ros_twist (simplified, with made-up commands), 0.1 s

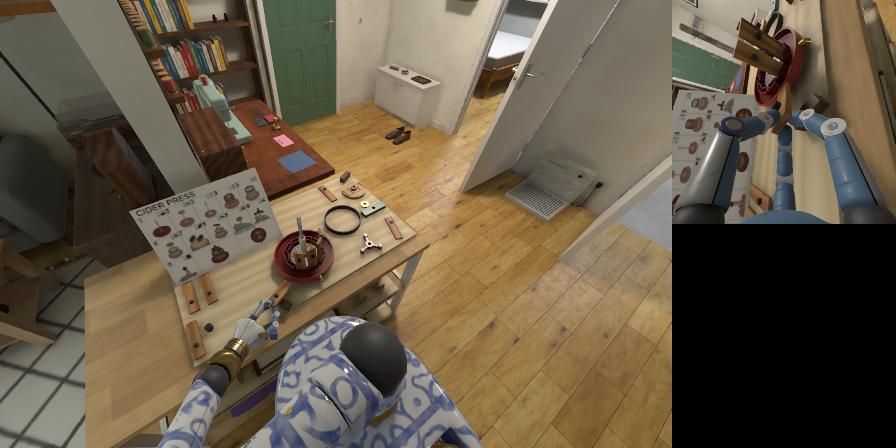R 379 103 105, 56 -73 -39, -23 31 -92, 10, tips 0 -13 147, 11 7 146, -10 7 147. Base. Camera 5 109 854, 55 -36 -75, -55 -83 0

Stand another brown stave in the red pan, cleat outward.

twist: {linear: {x: 0.109, y: -0.040, z: 0.120}, angular: {x: 0.36, y: 0.11, z: -0.08}}
gripper: {position: 0.000}
thumb: {thumb_x: 0.000, thumb_y: 0.000, thumb_z: 0.000}
index: {index_x: 0.000, index_y: 0.000, index_z: 0.000}
middle: {middle_x: 0.000, middle_y: 0.000, middle_z: 0.000}
cmd_vel: {linear: {x: 0.000, y: 0.000}, angular: {z: 0.00}}
